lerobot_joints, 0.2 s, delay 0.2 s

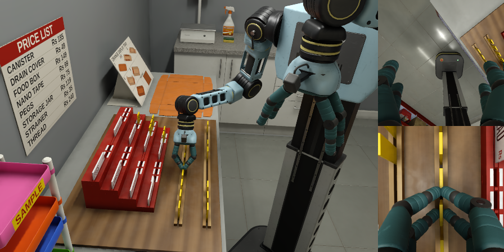R joints -20 12 15 111 34 -78 40, 373 -300 73, 30 25 -92, 64 -77 0, 0, tips 19 -6 131, 19 7 131, -19 9 131, -19 -9 131. L joints 118 25 -104 70 -66 97 -46, 538 134 492, 0 0 -100, 0 -100 0, 112, tips 19 66 131, 19 -66 131, -19 -66 131, -19 66 131. Torso joints 907. Base. Camera 1027 304 774, -64 -57 -51, -68 73 4
{"right_j1.pos": -20.0, "right_j2.pos": 12.0, "right_j3.pos": 14.5, "right_j4.pos": 110.7, "right_j5.pos": 33.6, "right_j6.pos": -78.4, "right_j7.pos": 39.8, "right_grip.pos": 0, "right_thumb_x.pos": 18.6, "right_thumb_y.pos": -6.3, "right_thumb_z.pos": 131.1, "right_index_x.pos": 18.6, "right_index_y.pos": 6.6, "right_index_z.pos": 131.3, "right_middle_x.pos": -18.6, "right_middle_y.pos": 9.0, "right_middle_z.pos": 131.3, "right_ring_x.pos": -18.6, "right_ring_y.pos": -8.7, "right_ring_z.pos": 131.3, "left_j1.pos": 118.3, "left_j2.pos": 24.5, "left_j3.pos": -103.8, "left_j4.pos": 70.2, "left_j5.pos": -65.5, "left_j6.pos": 97.4, "left_j7.pos": -45.9, "left_grip.pos": 100, "left_thumb_x.pos": 18.6, "left_thumb_y.pos": 66.1, "left_thumb_z.pos": 131.0, "left_index_x.pos": 18.6, "left_index_y.pos": -66.1, "left_index_z.pos": 131.0, "left_middle_x.pos": -18.6, "left_middle_y.pos": -66.1, "left_middle_z.pos": 131.0, "left_ring_x.pos": -18.6, "left_ring_y.pos": 66.1, "left_ring_z.pos": 131.0, "t1.pos": 906.7, "forward.pos": 0.0, "left.pos": 0.0, "turn_left.pos": 0.0}

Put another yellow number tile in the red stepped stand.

{"right_j1.pos": -20.2, "right_j2.pos": 12.3, "right_j3.pos": 14.9, "right_j4.pos": 113.0, "right_j5.pos": 33.8, "right_j6.pos": -80.3, "right_j7.pos": 40.8, "right_grip.pos": 0, "right_thumb_x.pos": 18.6, "right_thumb_y.pos": -5.8, "right_thumb_z.pos": 129.3, "right_index_x.pos": 18.6, "right_index_y.pos": 3.0, "right_index_z.pos": 128.0, "right_middle_x.pos": -18.6, "right_middle_y.pos": 2.6, "right_middle_z.pos": 128.3, "right_ring_x.pos": -18.6, "right_ring_y.pos": -2.3, "right_ring_z.pos": 128.3, "left_j1.pos": 118.3, "left_j2.pos": 24.5, "left_j3.pos": -103.8, "left_j4.pos": 70.2, "left_j5.pos": -65.5, "left_j6.pos": 97.4, "left_j7.pos": -45.9, "left_grip.pos": 100, "left_thumb_x.pos": 18.6, "left_thumb_y.pos": 66.1, "left_thumb_z.pos": 131.0, "left_index_x.pos": 18.6, "left_index_y.pos": -66.1, "left_index_z.pos": 131.1, "left_middle_x.pos": -18.6, "left_middle_y.pos": -66.1, "left_middle_z.pos": 131.0, "left_ring_x.pos": -18.6, "left_ring_y.pos": 66.1, "left_ring_z.pos": 131.0, "t1.pos": 906.7, "forward.pos": -0.2, "left.pos": 0.0, "turn_left.pos": 0.0}
